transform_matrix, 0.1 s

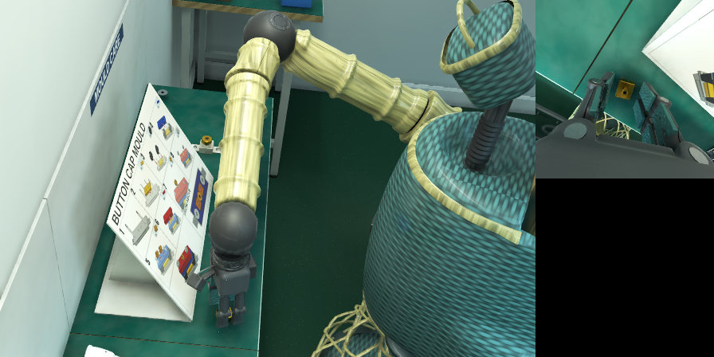R 391 350 37, 0 0 -100, 70 -72 0, 45. Camera 86 1070 1099, 25 -70 -67, -90 -42 10
matrix: 0.716 0.698 -0.002 0.391 0.698 -0.716 -0.004 0.350 -0.004 0.002 -1.000 0.037; gripper: 0.045

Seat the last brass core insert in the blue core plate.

matrix: 0.716 0.698 -0.002 0.391 0.698 -0.716 -0.004 0.350 -0.004 0.002 -1.000 0.031
